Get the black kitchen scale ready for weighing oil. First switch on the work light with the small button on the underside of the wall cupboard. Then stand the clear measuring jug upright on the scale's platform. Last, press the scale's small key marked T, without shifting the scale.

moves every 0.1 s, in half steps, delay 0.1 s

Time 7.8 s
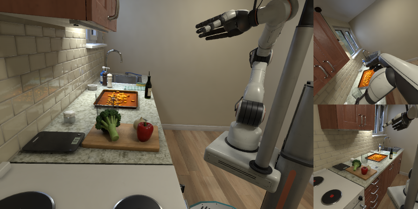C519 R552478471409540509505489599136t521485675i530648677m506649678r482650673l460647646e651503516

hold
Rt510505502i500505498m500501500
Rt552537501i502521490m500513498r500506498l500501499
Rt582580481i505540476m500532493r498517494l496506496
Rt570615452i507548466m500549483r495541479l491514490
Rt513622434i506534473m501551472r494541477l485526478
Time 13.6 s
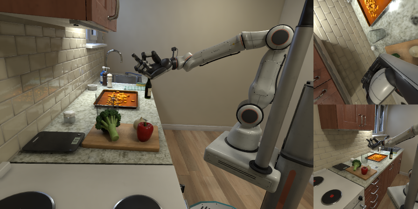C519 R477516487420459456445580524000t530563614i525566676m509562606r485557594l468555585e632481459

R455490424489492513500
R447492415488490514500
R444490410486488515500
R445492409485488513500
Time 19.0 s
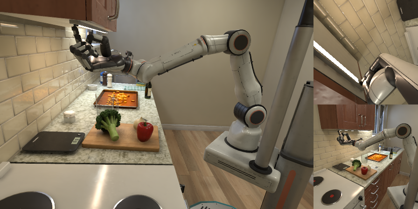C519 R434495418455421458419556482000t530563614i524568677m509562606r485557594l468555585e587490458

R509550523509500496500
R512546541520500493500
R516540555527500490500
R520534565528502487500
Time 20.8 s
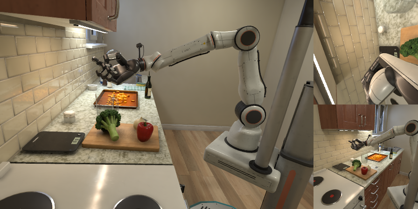C519 R441521447436466431438576521000t530563614i525567676m509562606r485557594l468555585e600484467

Rt495439558i501591487m496567552r497538556l497513546
Rt495401528i505589468m498604537r496601556l491567562
Rt494408492i506560469m499594510r498621524l487619522
Rt498444476i505521483l489603488
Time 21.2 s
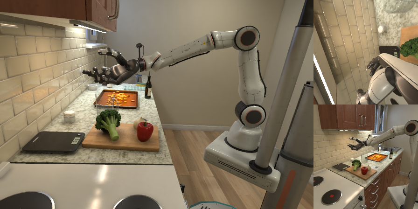C519 R440521447436466431438576521116t524505675i524658668m505625661r482596653l465571635e600484467

Rt498479482i504507492m500521491l498553472
Rt500493492m500511495r500510494l501513487
Rt500498496r500504497l501508491
R504498502t500503501i500497503m500499503r500498503l501499502
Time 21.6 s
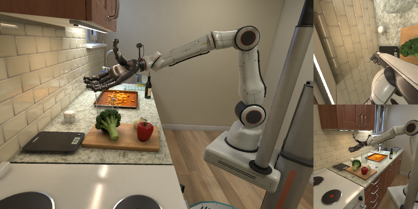C519 R441521447436466431438576521136t521448650i530683648m505682650r482684645l457674622e600484467

R505500506503500498500t500509507i500491510m500490510r500490510l503492510
R505504514508502494500t501511511i500489512m500487512r500488512l503488513
R507510527514504492500t501512511i500489511m500487511r500488512l502488512
R511518539519506489500t500510508i500488511m500488511r500488510l501491509
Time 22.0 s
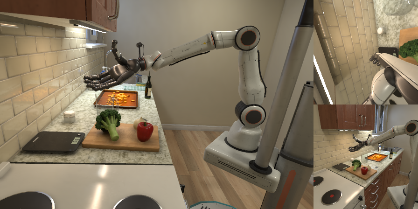C519 R441521448435470431440576523136t521456656i530676656m506676658r482677653l459669629e601484467

R512522551524508485500t500510506i500488510m500489509r500488510l501491508
R513522558528510484500i500489508m500494505r500494504
R513524562531512485500t500505503m500494504r500495504
R513526562532512486500i500496502r500497502
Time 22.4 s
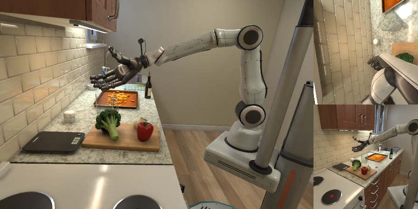C519 R443528459428489431450577540136t522468666i530662669m506662670r482663665l460657639e604483467

R513526562532512486500t500502501r500497502
R512526563532512486500t500504502
R513528565531512488500t500504501i500496502m500498501
R513530565531512488500t500497498i500500501m500501500
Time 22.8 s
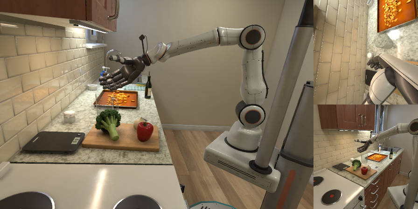C519 R445535473423513438462569562136t521472668i530658671m506659672r482660667l460656640e607483467

R513532565532512489500t500501500m500499500
R513532565533512491500t500500501i500502499m500501499
R514534567533512491500
R513532565530510490500m500501500
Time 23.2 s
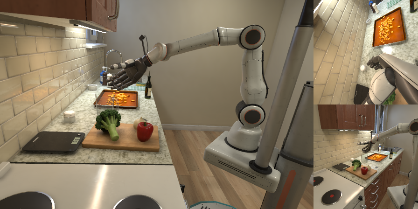C519 R447544489420533451473554580136t521474669i530658672m506658672r482660667l460656640e607483468

R511532566530510490500
R510532565529510492500
R512534563528508494500
R512536563527506493500
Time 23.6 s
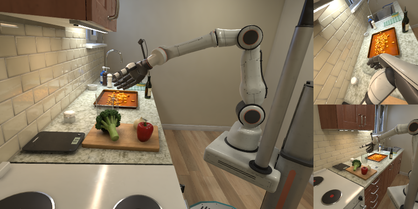C519 R449552504420549465482536592136t521474670i530658671m506659672r482660667l460656640e604483469

R510538562527506493500
R509534563525506494500
R508536561524506495500
R509538560522504496500
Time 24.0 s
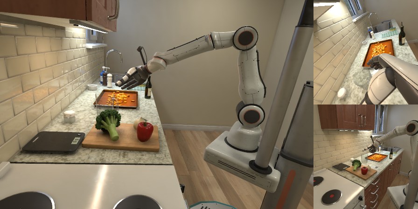C519 R451560518422559479486517598136t521474670i530658671m506659672r482660667l460656640e601485471

R507534550519502496500
R505526541515504497500
R506518528512504499500
R505510516507502500500
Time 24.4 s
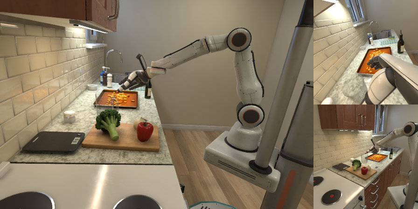C519 R452568530424564489488503599136t521474670i530658671m506659672r482660667l460656640e596486474

R503504508
hold
hold
R502500499
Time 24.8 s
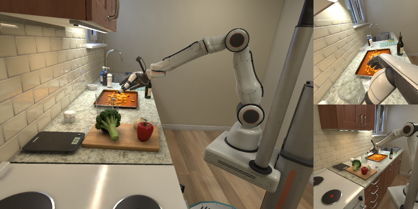C519 R452570532424564491488500599136t521474670i530658671m506659672r482660667l460656640e595487474

R494506499
R483514497
R466530495
R451542494
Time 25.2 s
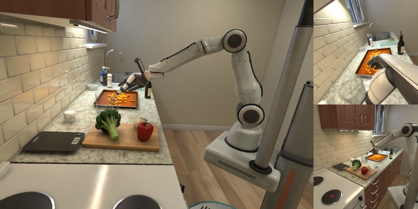C519 R449573532424564491489500599136t521474670i530658671m506659672r482660667l460656640e592488475

R442550493
R442546493
R452538493
R464532494t500503502i500498502m500497502r500498502l500497502
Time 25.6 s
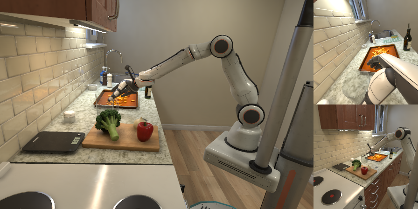C519 R436584530424565491488500599136t521474670i530658671m506659672r482660667l460656640e579495477

R476520498t500509505i500492505m500491505r500492505l500492506
R487510499t500513506i500488506m500487505r500488506l500490507
R497500500t500512505i500486505m500487503r500487504l500490506
Rt500507502i500495502m500496501r500495501l500496503
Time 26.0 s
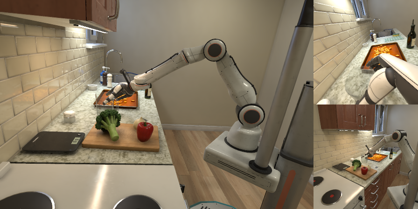C519 R431588530424564491488500599136t521484675i530649676m506648677r482650672l460648646e573500478

Rt500502501i500499501m500497501r500496500l500498501
Rt500503500i500496500m500496500r500495500l500498501
Rt500506500i500488500m500489500r500489500l500496502
Rt500510500i500488500m500488500r500488500
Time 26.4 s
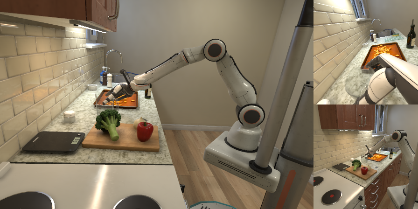C519 R431588530424564491489500599134t521489676i530644678m506643678r482644673l461643648e573500478

Rt500512500i500489500m500488500r500488500l500496502
Rt500512500i500488500m500488500r500488500l500499500
Rt500502500i501500500m500501500r500496500l500498501
Rt500508502i500498501m500502500l500495502
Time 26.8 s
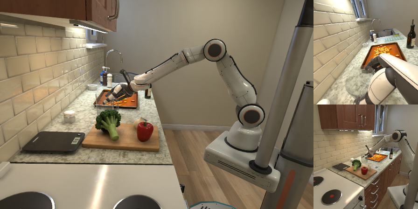C519 R431588530424564491489500599109t521499676i529630678m506629678r482628673l461638651e573500478

Rt501516502i500495501m500501500l500492503
Rt501518502i499491501m500497500
Ri500489501m500496500
Ri500488501m500495500r500499500l500499501
hold
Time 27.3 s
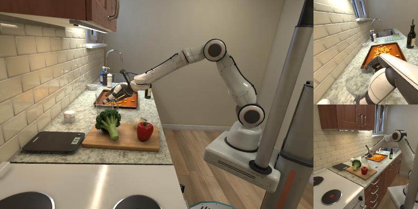C519 R431588530424564491489500599108t522502677i530632678m506631678r482628673l461630653e573500478

hold
R502490499
R500480497
R497466490
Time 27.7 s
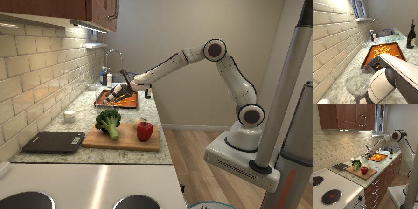C519 R431588530424564491489500599108t521502677i530632678m506630678r482627673l461630654e573500478

R495456479
R486446461
R477442445500502500500
R468446426
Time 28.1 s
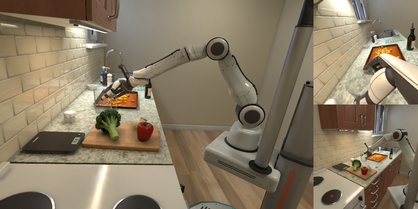C519 R429579525424564491489500599108t521502677i530632678m506630678r482627673l461629654e575498476

R466454416500502500500
R464462410500502500500
R463470408500502500500
R460478408
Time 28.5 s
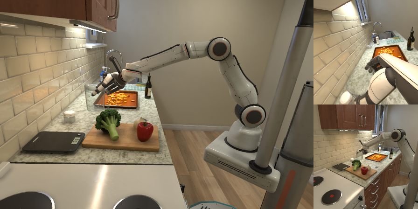C519 R422570510424564493491500600108t521502677i530632678m506630678r482627673l461629654e573498469

R460484405501500502500
R463494406
R465498404498502501500
R464504403
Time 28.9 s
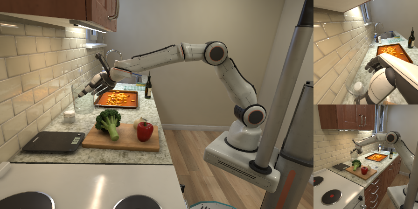C519 R413566489424565495492500600108t521502677i530632678m506630678r482627673l461629654e566504461

R466508403
R471512402501500502500
R472514401
R474518403500500503500
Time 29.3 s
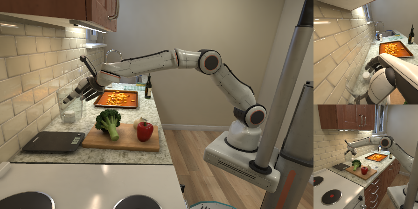C519 R403569465424565496494500600108t521502677i530632678m506630678r482627673l461629654e558513451

R474520407500502503500
R478524419
R483528433
R490528455
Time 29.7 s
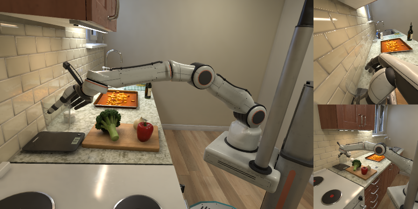C519 R397574444424565497496500600108t521502677i530632678m506630678r482627673l461629654e550528441

R496524474
R499516491t502515501i499488501
R502508499
R504502502
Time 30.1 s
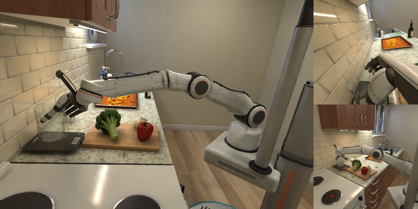C519 R395580438423564497496499600108t521502677i530632678m506630678r482627673l461629654e547536438

R506498501
hold
hold
hold
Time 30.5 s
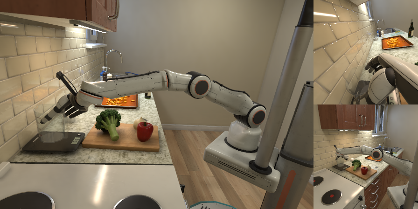C519 R395581438423564497495500600108t522502677i529632678m506630678r482627673l461629654e547535438

R503500500
R503506500
R503508500
R504506502
R506506501
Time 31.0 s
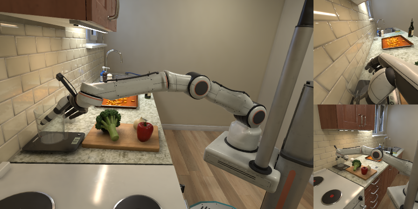C519 R395582437423564497495500600108t522502677i529632678m506630678r482627673l461629654e547536438

R506506501
R504508499
R503496500
hold
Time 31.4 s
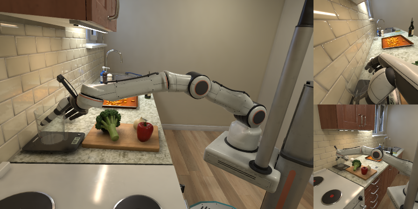C519 R395583438423564497495500600108t523502677i530632678m506630678r482627673l461629654e547536438

hold
hold
Rt499515500m501496500
hold
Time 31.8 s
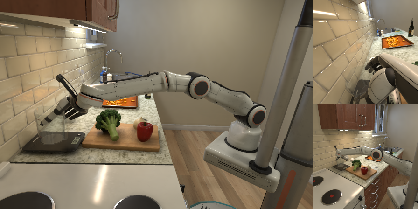C519 R395583438423564497495500600108t523502677i530632678m506630678r482627673l461629654e547536438

Rt500508500i499494500m500498500
Rt500501500i500499500m499500500
Rt501499501i500501500m500501500r500501500l500501500
Rt501499501i500502500m500502500r500502500l500502499
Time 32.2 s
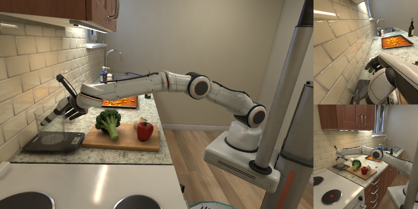C519 R395583438423564497495500600109t522501677i529632678m505630678r482627673l461629654e547536438

Rt500499501i500502500m500503500r500503500l500503499
Rt500498500i500503500m500503500r500504500l500504498
Rt500492499i500507500m500510500r500512500l500510496
Rt499487498i500507501m500515500r500517500l501510496
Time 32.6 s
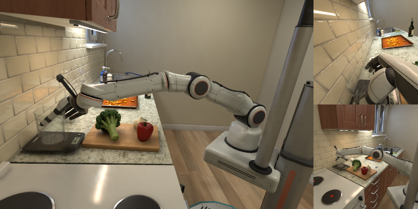C519 R395583438423564497495500600114t522499678i530635678m505633678r482630673l461630654e547536438

Ri500505501r500512500
Ri500505499r500508500l499510495
Ri500504499
Ri500505498
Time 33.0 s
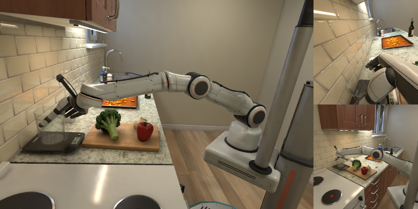C519 R395583438423564497495500600136t521486676i530643679m505647678r482645673l462638650e547536438

R507492500t500493497i500512495m500506498r500506497l500505497
R510484500t500491495i500513494m500509495r500510495l500509494
R518470501i500508496
R531454502l500505497
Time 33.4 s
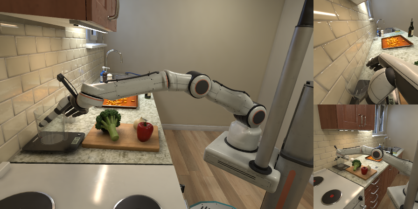C519 R395583438423564497495500600136t522483674i530651675m505651677r482651671l461647646e548534438

R544440503t501498499l499505497
R558436502
R568440502
R573444501t499500500
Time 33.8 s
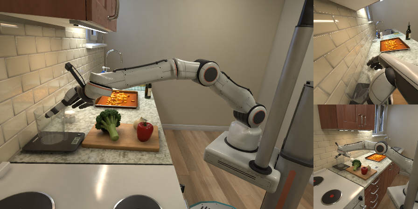C519 R404571438423563497495500600136t522476671i530656673m505657673r482658668l461654642e556519440

R564456503
R547470503
R527484503
R511492502
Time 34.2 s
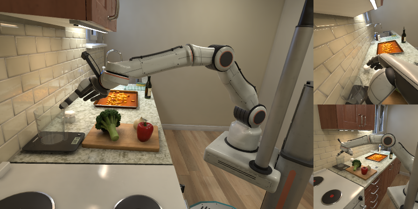C519 R418561438423563496495500600136t521477671i530656673m505657673r482658668l461654641e567506442

hold
hold
hold
Rt505503501i500502499m500501500
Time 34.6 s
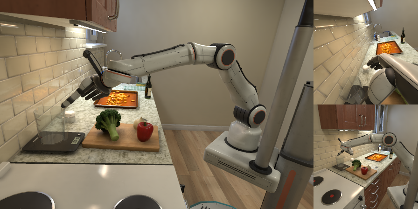C519 R419561439423564497495500600136t521477671i530656673m505657673r482658668l461654641e568505442

Rt540526505i502514493m500509499r500502499
Rt578571492i504524486m501524495r498515494l497504497
Rt580612464i507537473m501548482r496530486l491511491
Rt532630438i506533472m501544478r495533482l487514487
